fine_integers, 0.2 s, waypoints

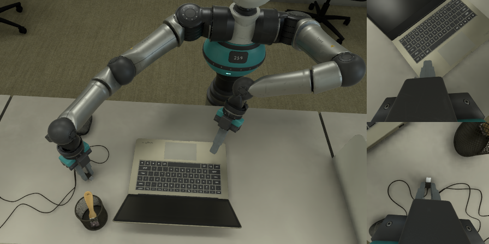R 475 -484 14, 5 7 -100, 84 -55 0, 14. L 384 -77 57, 42 -29 -86, -57 -82 0, 0. Camera 880 -196 880, -59 1 -81, -3 100 4
47493,-48358,1369,-27299,-14710,-1201,1433,38392,-7661,5710,27505,-8568,7616,0

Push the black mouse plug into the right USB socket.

47639,-47633,2469,-27034,-15025,-1276,0,38391,-7659,4711,27505,-8567,7615,26
